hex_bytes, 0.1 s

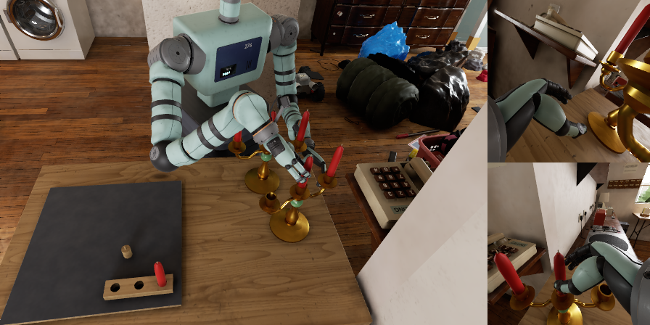R 186 540 527, 71 70 9, 14 -2 -99, 32, tips 13 17 104, 18 61 106, 3 62 106. L 266 727 669, -40 29 -87, -91 0 42, 53, tips 13 -6 104, 18 -71 106, 3 -72 106. Base. Camera 790, 5 71 71, 100 -7 0

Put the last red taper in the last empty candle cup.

74482E75E7AB7FC84F9A380080080080080080080080080080080080080080080056C800800800800800800800800800800800800
